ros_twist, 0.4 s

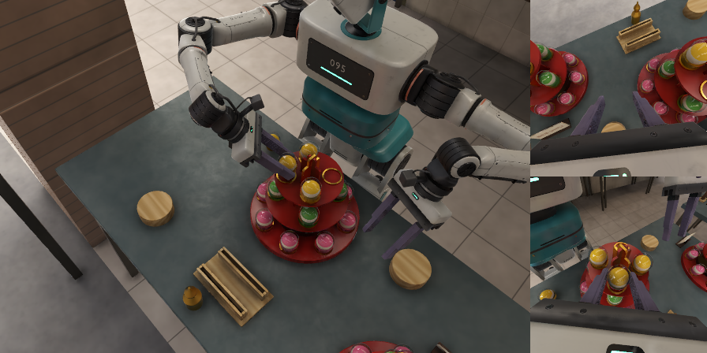R 402 63 1012, -47 51 -72, 74 67 -1, 49. L 405 338 979, 44 -16 -88, -35 -94 0, 64. Base. Camera 914 458 1832, -44 -40 -80, -68 73 0

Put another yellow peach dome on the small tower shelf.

right_twist: {linear: {x: 0.001, y: 0.004, z: -0.004}, angular: {x: 0.00, y: 0.00, z: 0.00}}
right_gripper: {position: 0.045}
left_twist: {linear: {x: -0.007, y: 0.045, z: -0.013}, angular: {x: 0.00, y: 0.01, z: 0.45}}
left_gripper: {position: 0.064}
cmd_vel: {linear: {x: 0.000, y: 0.000}, angular: {z: 0.000}}
